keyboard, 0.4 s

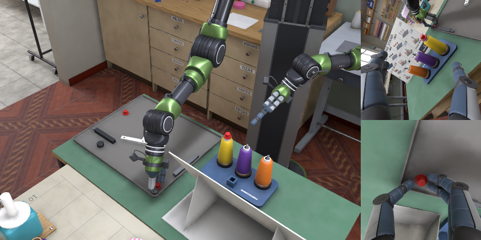R -81 941 809, 2 100 8, 23 -8 97, 28, tips 0 -23 145, 12 22 146, -12 22 146. L 282 789 993, -68 28 -67, -13 86 50, 126, tips 0 75 145, 12 -74 147, -12 -74 147. Base. Camera 1787, 0 63 77, 100 0 0

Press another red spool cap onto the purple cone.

R> d1 q1 x7 thumb 0 3 0 index 0 -4 0 middle 0 -3 0
